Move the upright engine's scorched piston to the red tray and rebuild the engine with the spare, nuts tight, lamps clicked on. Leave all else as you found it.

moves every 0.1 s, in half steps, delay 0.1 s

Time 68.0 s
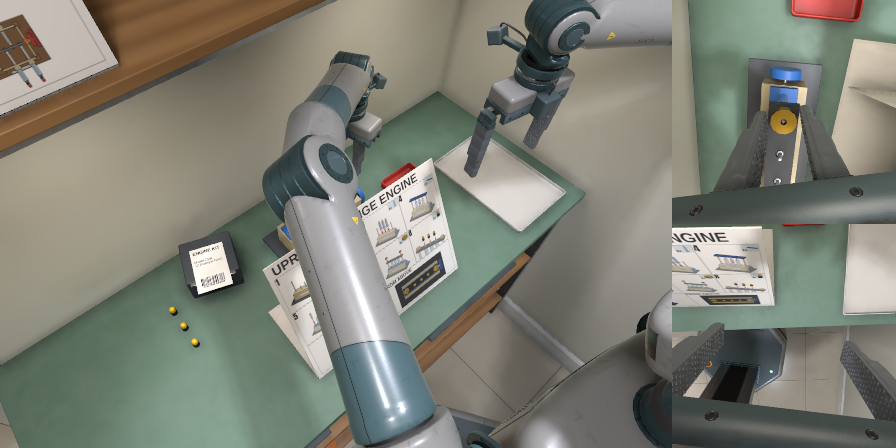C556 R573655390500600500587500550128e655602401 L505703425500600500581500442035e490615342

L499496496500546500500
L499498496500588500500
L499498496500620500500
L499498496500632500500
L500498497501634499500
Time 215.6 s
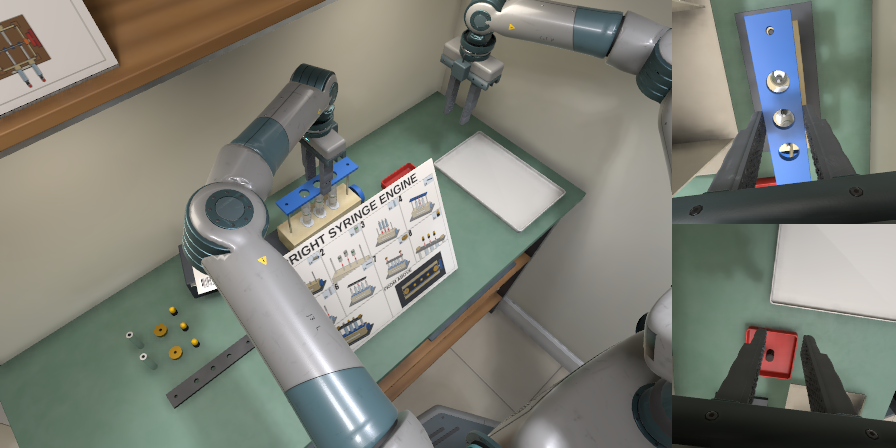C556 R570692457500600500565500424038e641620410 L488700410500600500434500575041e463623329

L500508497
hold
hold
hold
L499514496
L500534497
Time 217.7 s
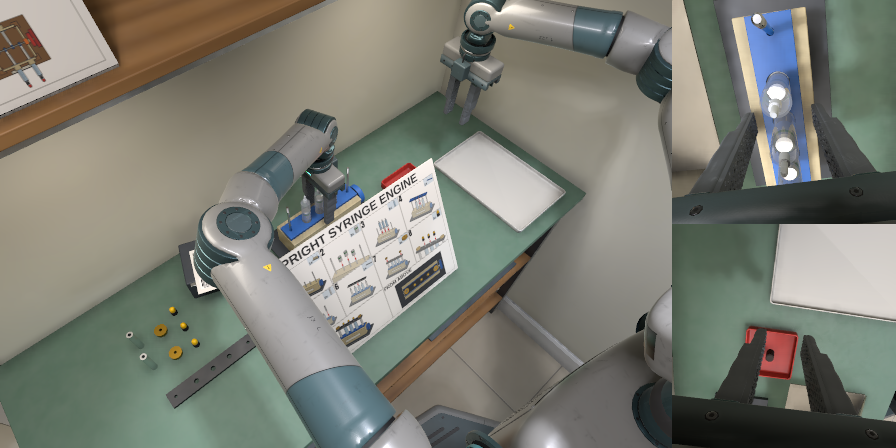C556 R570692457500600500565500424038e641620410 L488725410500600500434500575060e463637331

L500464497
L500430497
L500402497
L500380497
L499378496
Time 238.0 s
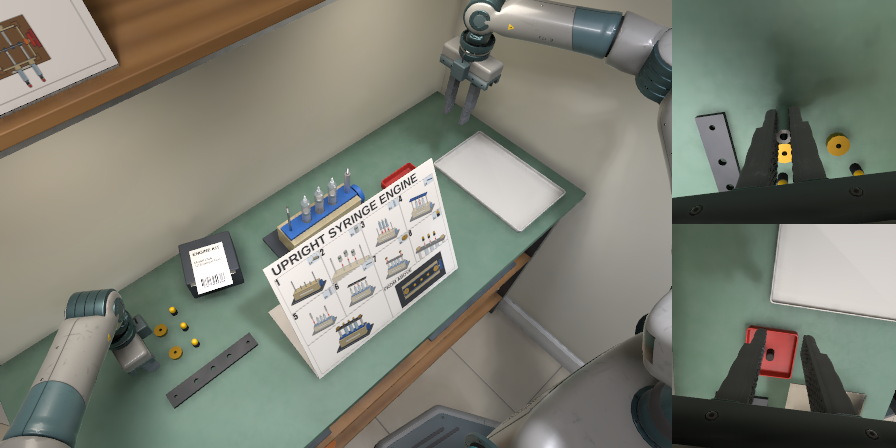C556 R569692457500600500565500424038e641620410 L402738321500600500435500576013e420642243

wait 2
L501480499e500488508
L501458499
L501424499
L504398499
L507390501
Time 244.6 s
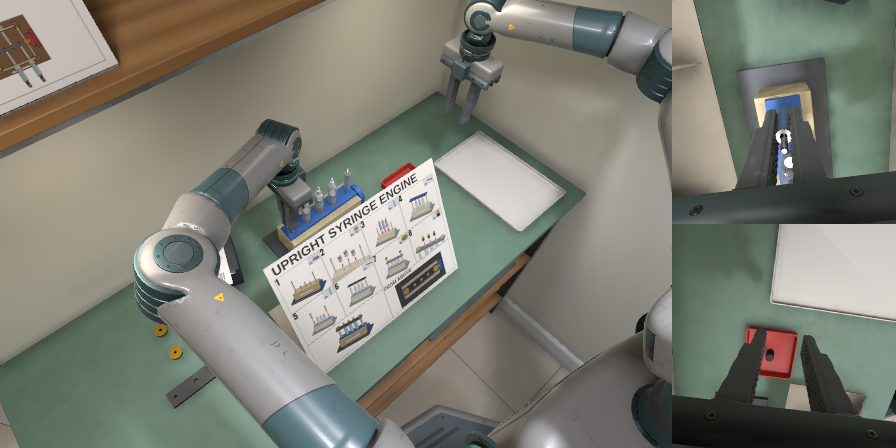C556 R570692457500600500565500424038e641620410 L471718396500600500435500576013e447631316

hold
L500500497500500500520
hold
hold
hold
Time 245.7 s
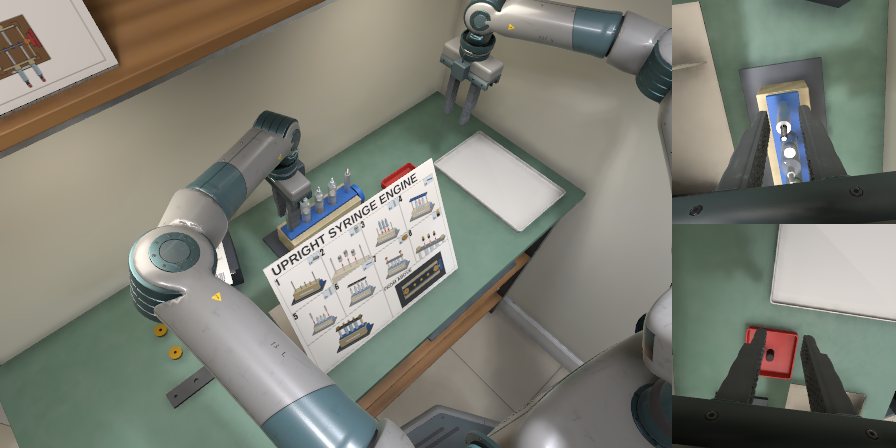C556 R569692457500600500565500424038e641620410 L471711396500600500435500576033e447627315

L494412489e507454493
L483436477
L466464458500500500520
L447486439
L432502421
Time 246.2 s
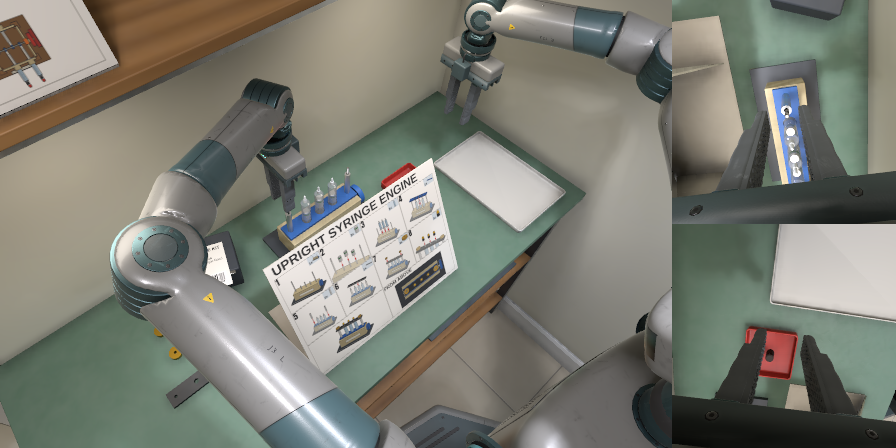C556 R570692457500600500565500424038e641620410 L468694392500600501435500576053e444617307

L423514410
L420524404
L419534406
L419540406e454522415
L420542407
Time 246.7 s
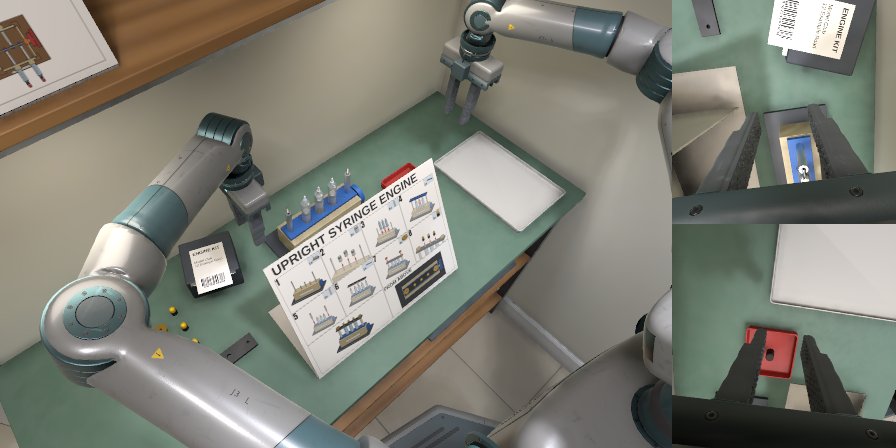C556 R569692457500600500565500424038e641620410 L453697375500600501435499576053e434620291

L422540406
L422542406
L426546404
L436550400
L454554396
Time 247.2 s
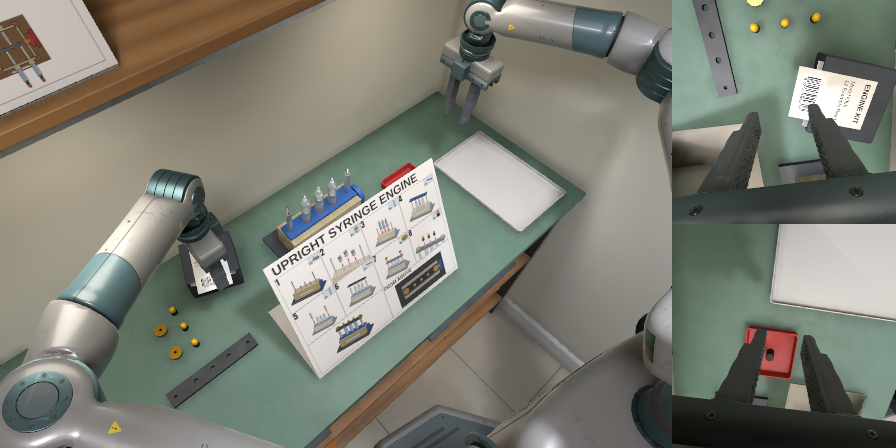C556 R569692457500600500565500424038e641620410 L434708352500600501435499576053e424627265

L474560393e484528411
L497566393e488530415
L515568397
L526570405
L525568421
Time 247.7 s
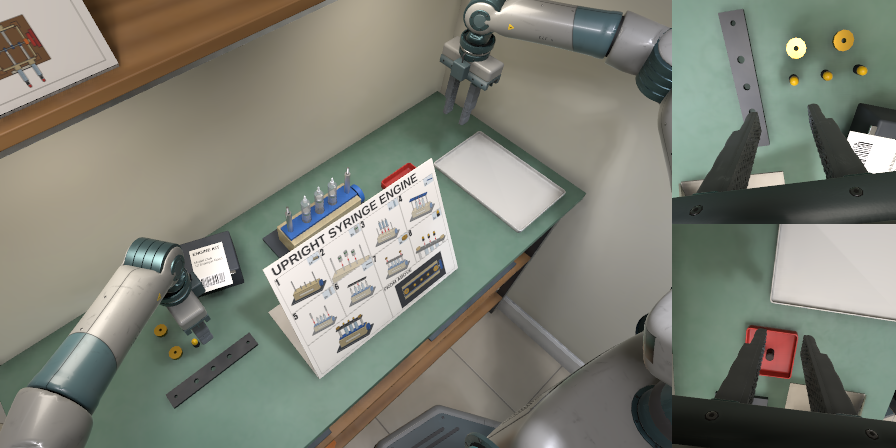C556 R569692457500600500565500424038e641620410 L430722329500600501435499576053e421635245

L520564443
L513556467
L508540486
hold
L503506497
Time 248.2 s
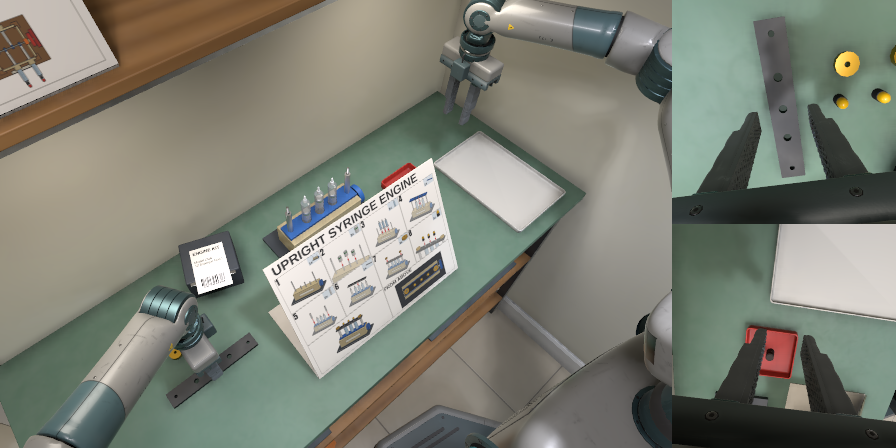C556 R569692457500600500565500424038e641620410 L433734320500600501435500576053e421639240

hold
hold
hold
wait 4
L504496501
hold
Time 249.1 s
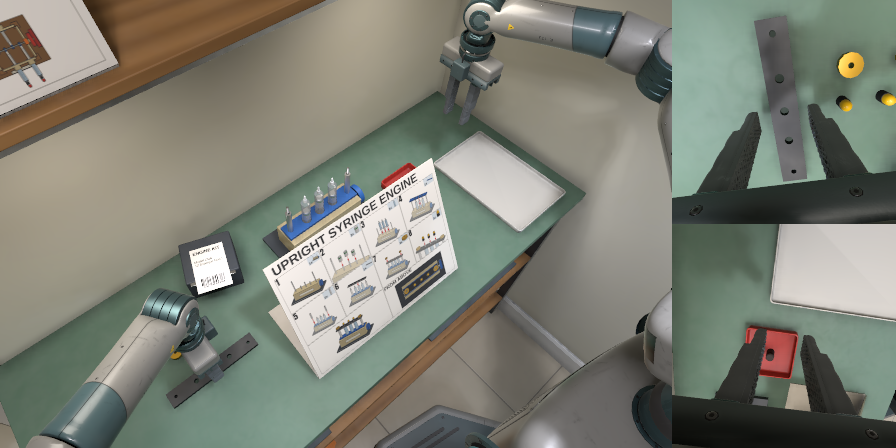C556 R569692457500600500565500424038e641620410 L433735320500600500435500576053e421640240

hold
hold
hold
L503512500
L503528500
L501538499
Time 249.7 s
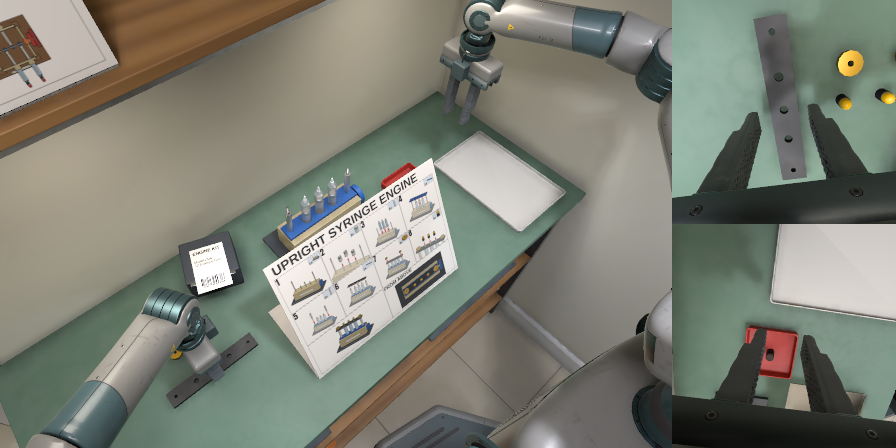C556 R569692457500600500565500424038e641620410 L434736320500600501435500576053e421640241

L501538499e499508518
L501526499
hold
hold
L501498499500500500475
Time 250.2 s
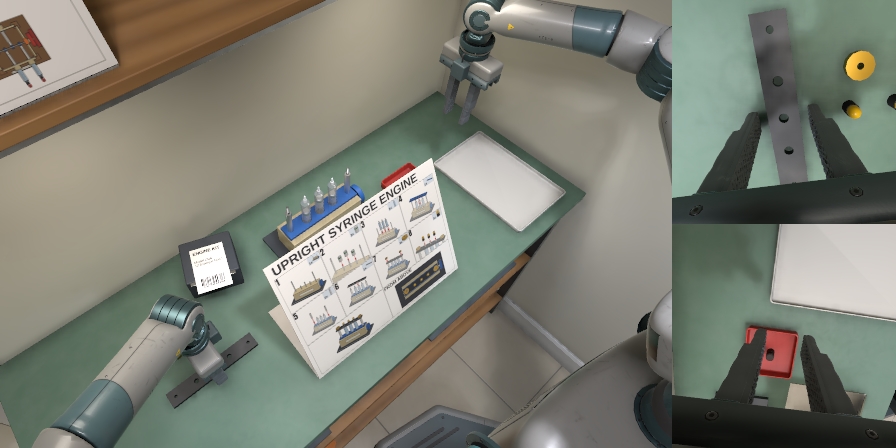C556 R569692457500600500565500424038e641619410 L434743320500600500435500576053e420642243

hold
hold
hold
hold
L501498499499500501491
hold
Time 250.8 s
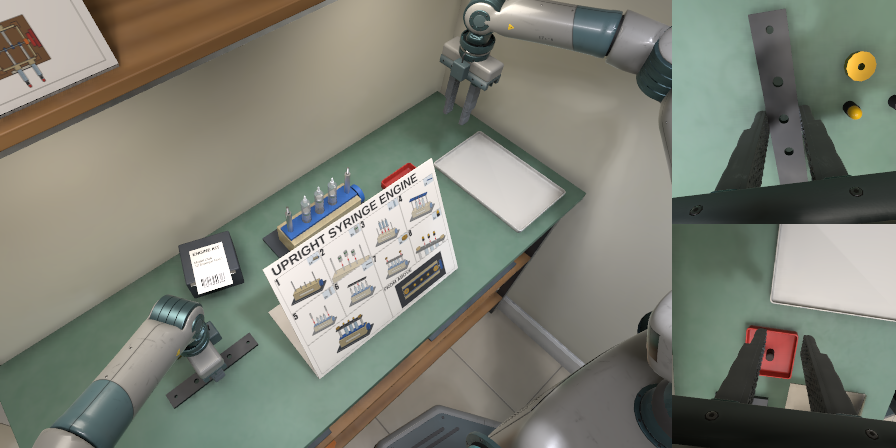C556 R569692457500600500565500424038e641619410 L434743320500600500435500576034e420642243

hold
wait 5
L501482499
L501460499
L501424499
L501398499
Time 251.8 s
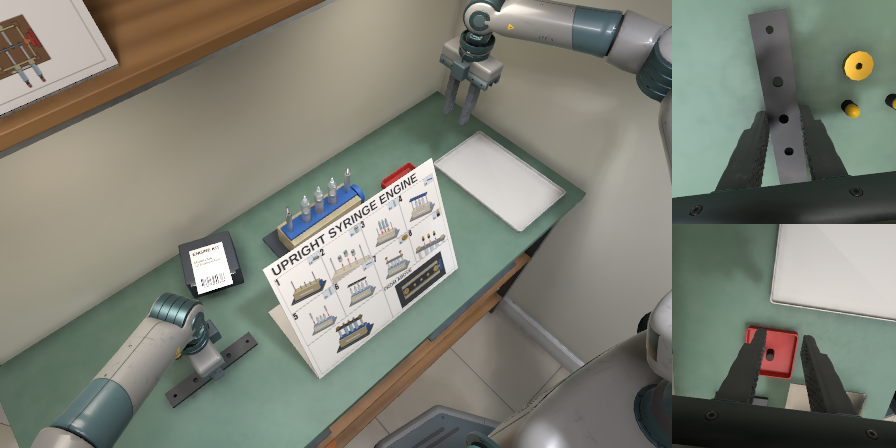C556 R569692457500600500565500424038e641619410 L433739320500600500435500576034e421640241

L501390504
L497402511500500500500e503462503
L492426531
L485446555
L478456585
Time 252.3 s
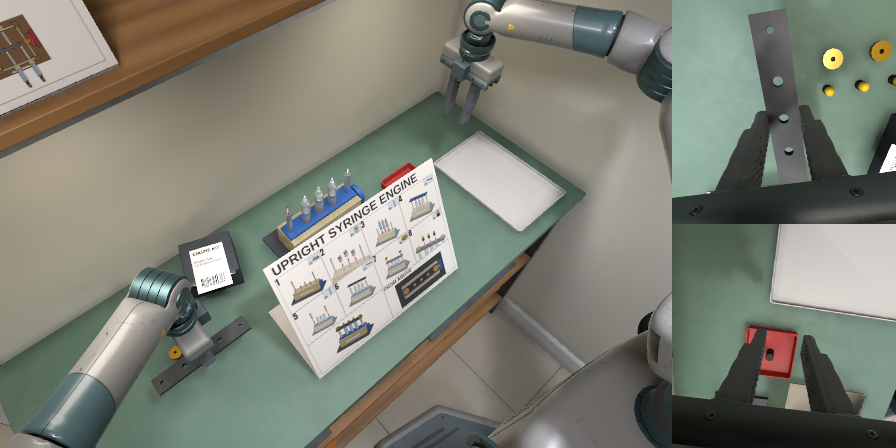C556 R569692456500600500565500424038e641619410 L432719323500600500435500576034e421633242

L476458606
L492450616
L513438614
L540428602e522462603
L561422592e527456600
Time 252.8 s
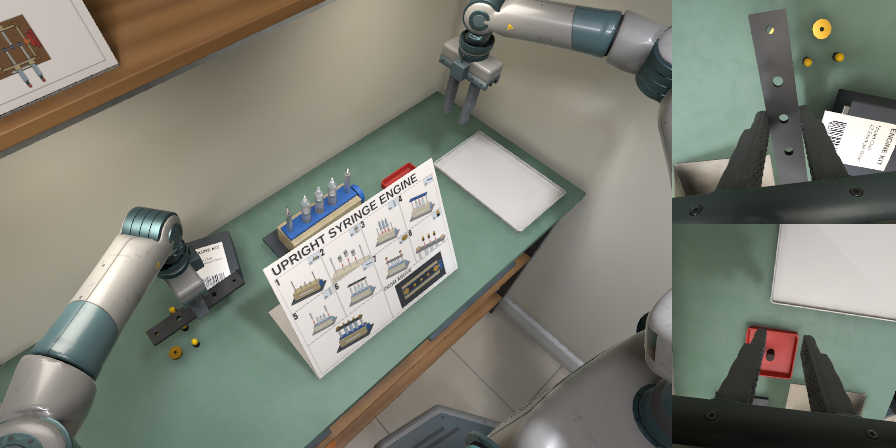C556 R569692457500600500565500424038e641619410 L430708347500600499435501576034e423627265

L575428586e532456596
L582436587e536462597
L588456590e540474602
L591476593e546486610
L594492596e551494613
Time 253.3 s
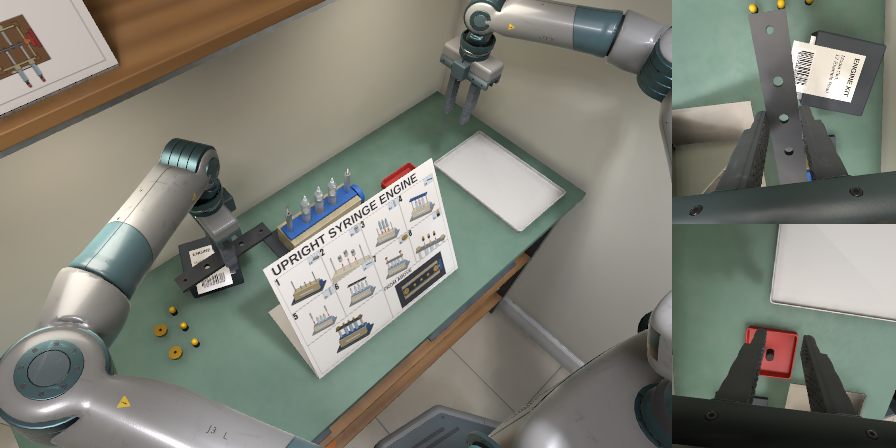C556 R569692457500600500565500424038e641619410 L445696365500600500435500576034e429619281

L595500597e557498613
L595504597e563502610
L594506596e570506611
L594504596
L594504596
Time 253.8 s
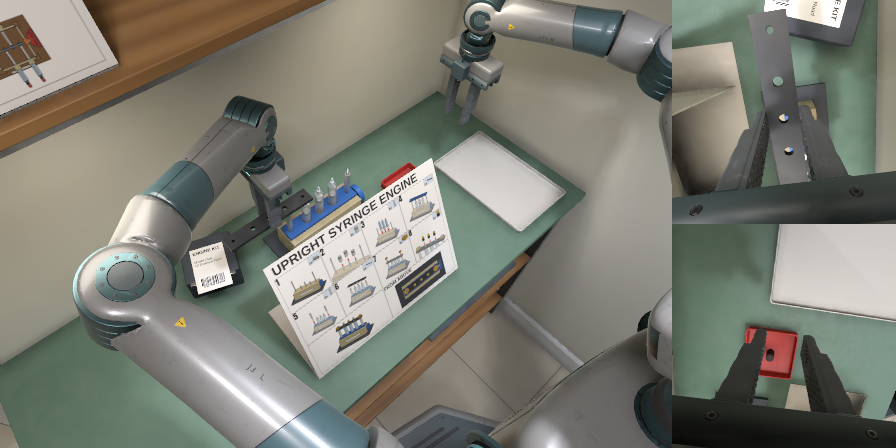C556 R569692457500600500565500424038e641619410 L467696388500600499435500576034e445618310

L592504594
L588504590
L571504573
L551502551
L527500527
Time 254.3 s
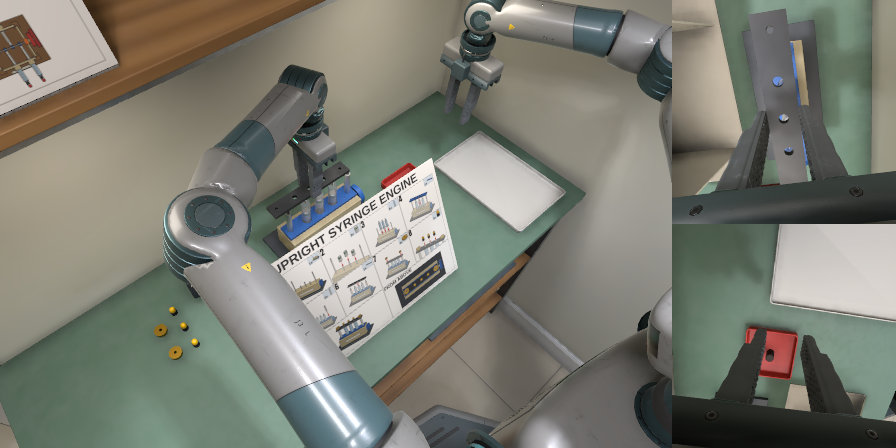C556 R570692457500600500565500424038e641619410 L485697407500600499435501576034e460621326

hold
hold
hold
L500498497
hold
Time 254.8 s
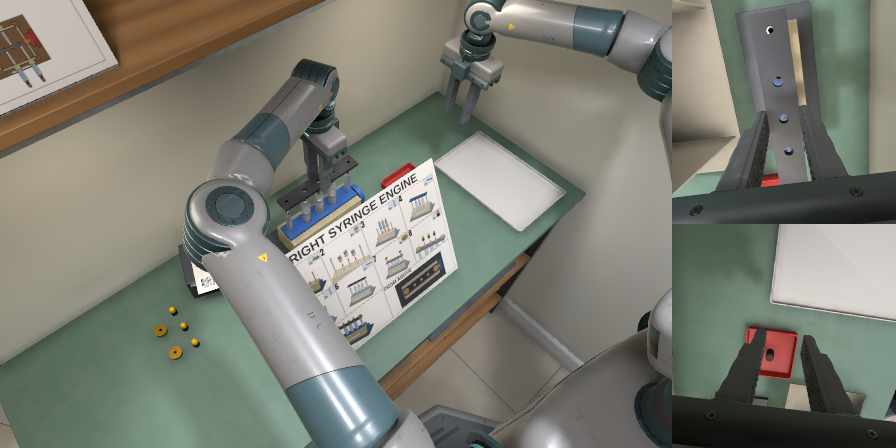C556 R569692457500600500565500424038e641619410 L488697410500600500435500576034e463621329

hold
hold
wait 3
L497496494
hold
hold
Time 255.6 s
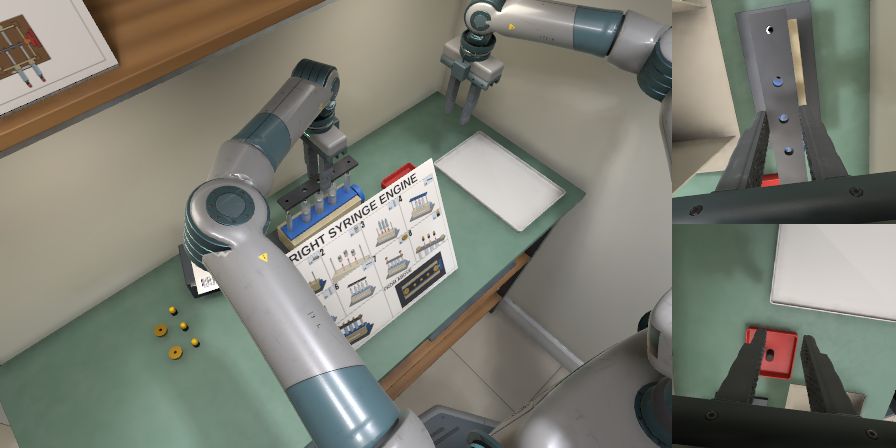C556 R570692457500600500565500424038e641619410 L488697410500600500435500576034e463621329

L499498496
hold
hold
L500508497
L500514497500498500500
L500516497
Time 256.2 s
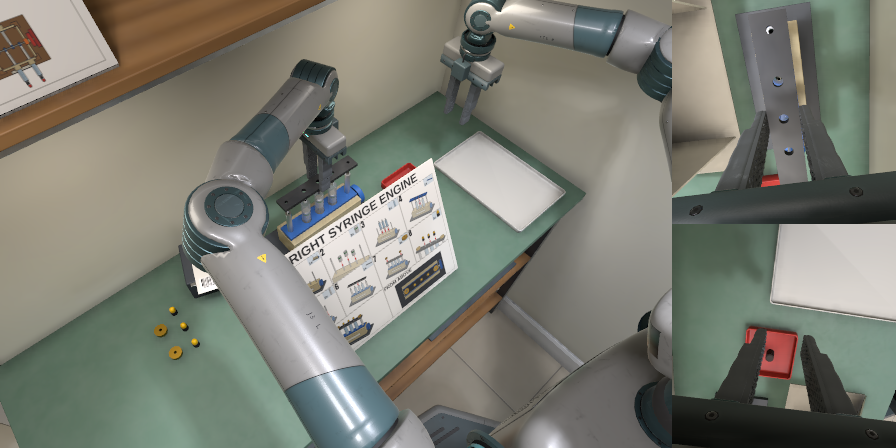C556 R570692457500600500565500424038e641619410 L488698410500600500435500576034e463622329

L499512499
L497512497
L499512496
hold
hold
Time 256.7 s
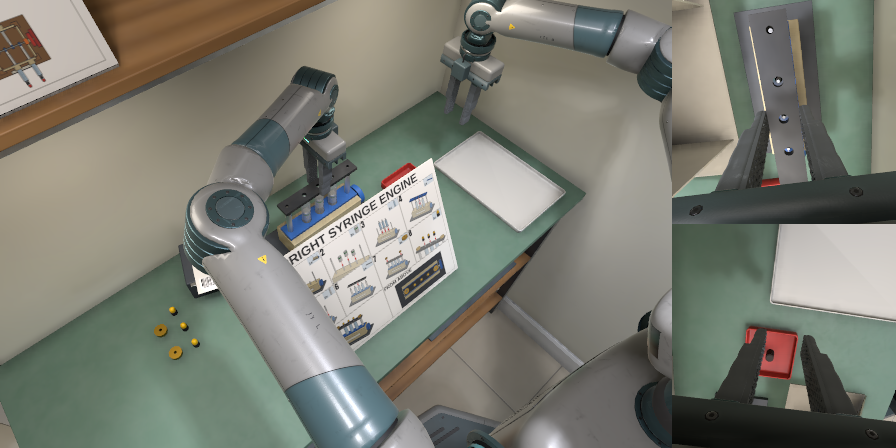C556 R570692457500600500565500424038e641619410 L488702410500600500434500575034e463624329

hold
L500498497
hold
L500500497
L500506497
L500516497
L499522496
L499522496
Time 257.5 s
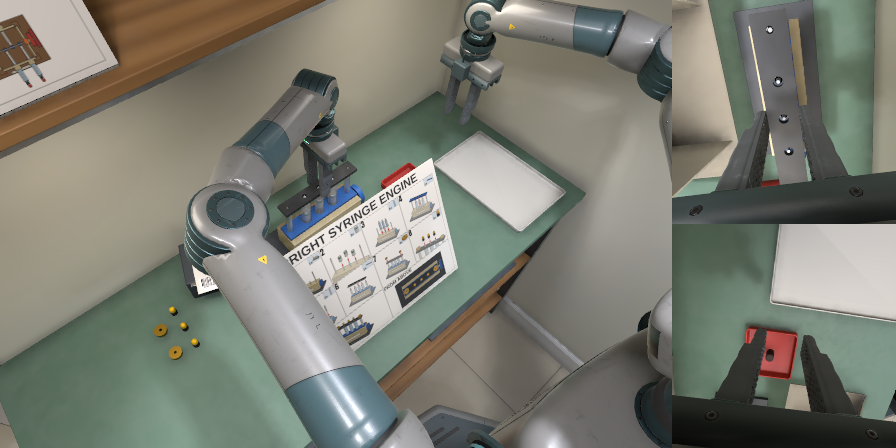C556 R570692457500600500565500424038e641619410 L488703410500600500434500575034e463625329

L499514496
L500506497
hold
hold
L500502497500500500519
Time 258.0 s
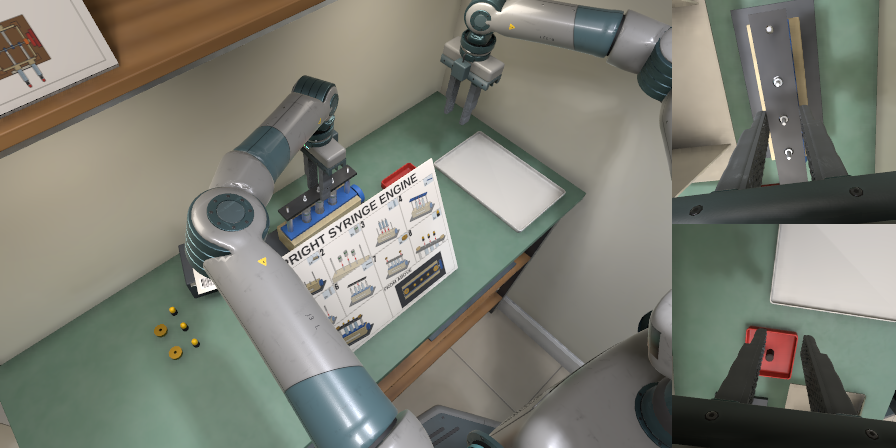C556 R570692457500600500565500424038e641619410 L488706410500600500434500575034e462626329

hold
hold
hold
L499486496
L499470496
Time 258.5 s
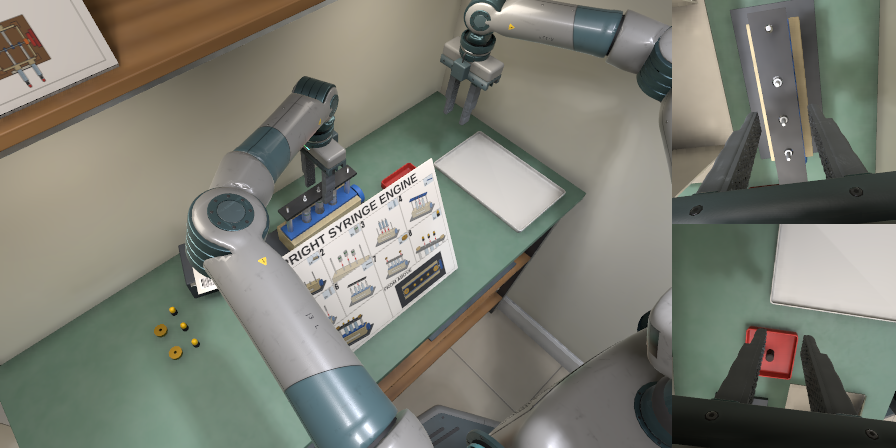C556 R570692457500600500565500424038e641619410 L488706410500600500434500575053e462626329

L499450496
L497434494e508464497
L489434486500500500492
L474448469
L456472448
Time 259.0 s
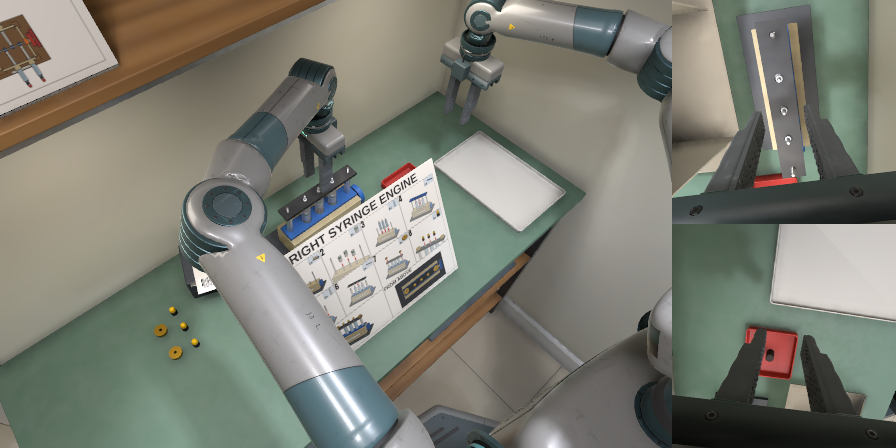C556 R570692457500600500565500424038e641619410 L487695409500600500434500575045e462620328

L433488428
L418498413
L410500403
L409504399
L409506399
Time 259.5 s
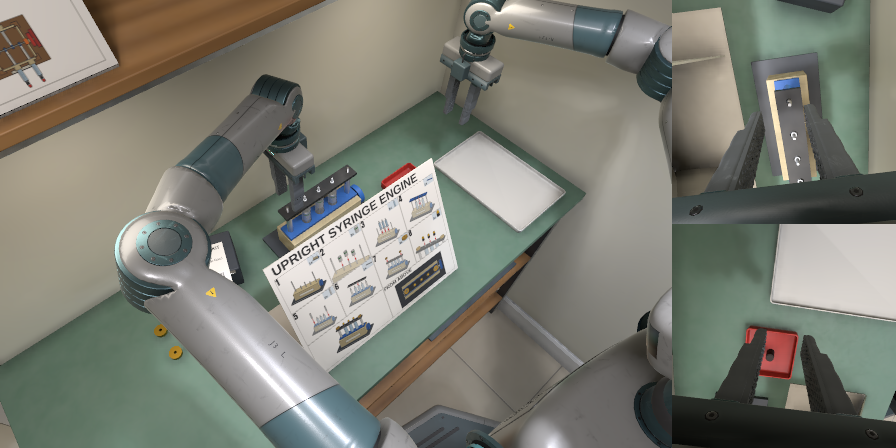C556 R569692457500600500565500424038e641619410 L471693393500600500434499575045e448617313

L409514399e435510404
L410524400e442514405
L412532401e447520408
L412540404e452530410
L413542406e457528410
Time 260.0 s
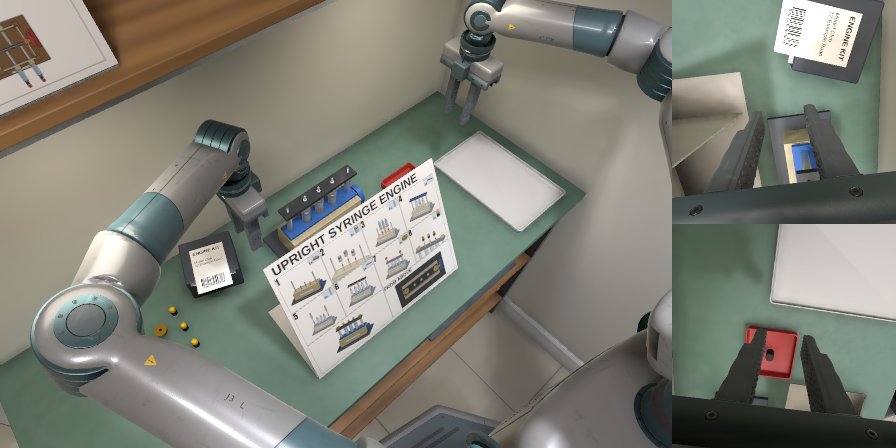C556 R569692457500600500565500424038e641619410 L451698371500600500434500575045e433619291

L415544404
L415544404
L416546406
L418552407
L420558410500502500500
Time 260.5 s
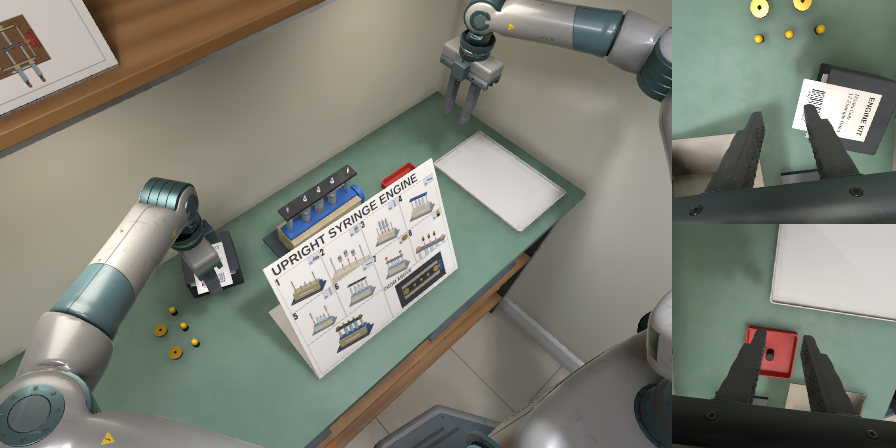C556 R569692457500600500565500424038e641619410 L432709351500600500434500575045e424626269

L423566413e486534427
L428574414
L436578422
L447578434
L462572451
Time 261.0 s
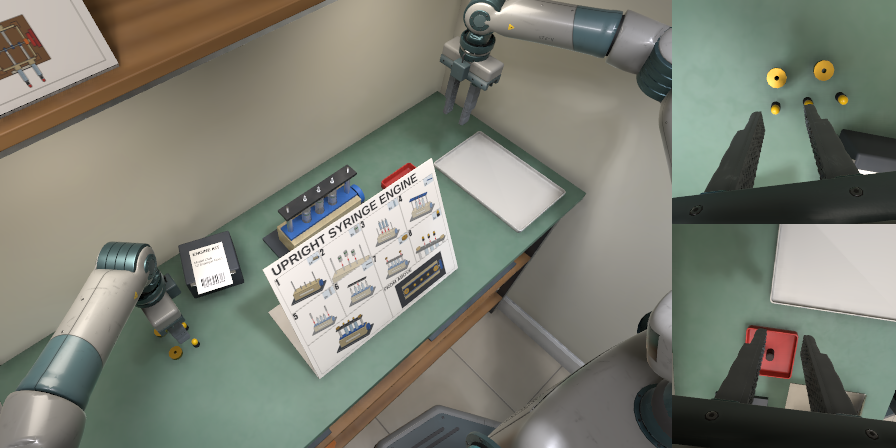C556 R569692457500600500565500424038e641619410 L416724333500600500435500576045e421634251

L479562470
L491544486
L499522496
hold
hold
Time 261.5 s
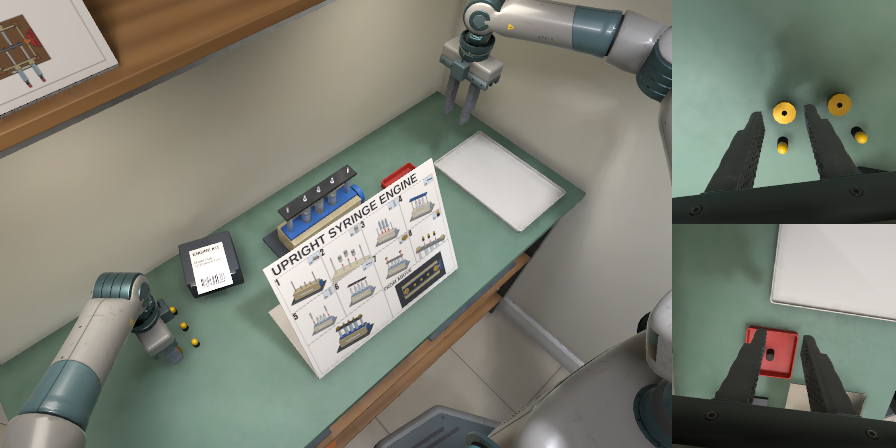C556 R569692457500600500565500424038e641619410 L412735328500600500435500576045e420640247

hold
hold
L501498499
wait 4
L504498501
hold
hold
hold
L504496499
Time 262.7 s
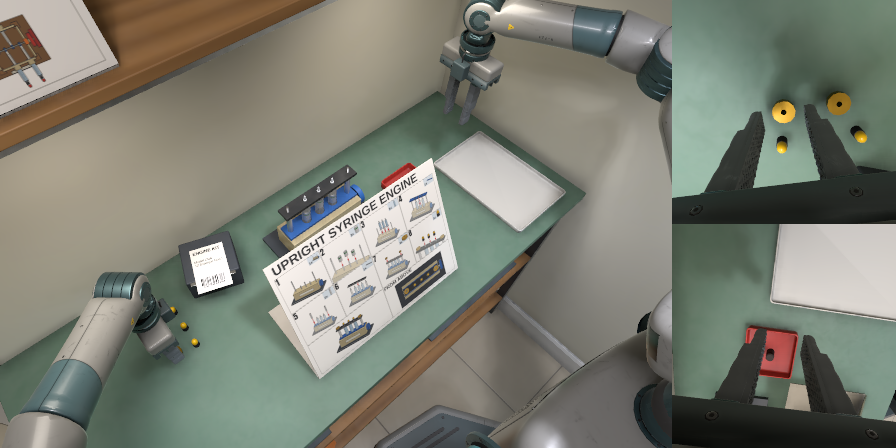C556 R569692457500600500565500424038e641619410 L412736328500600500435500576045e420640247

hold
L503500500
L501512499
L501526499
L501536499
L503536500
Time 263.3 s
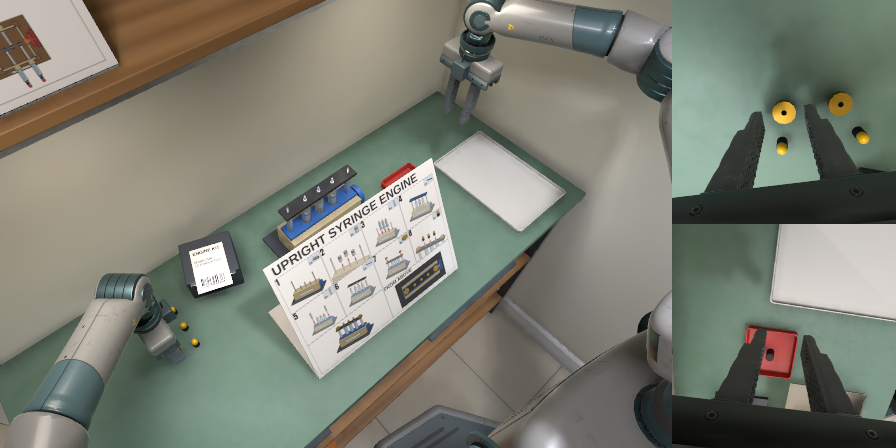C556 R569692457500600500565500424038e641619410 L412738328500600500435500576045e420641248

L503524500
hold
L501500499
L501498499500500500460
L501498499500500500460
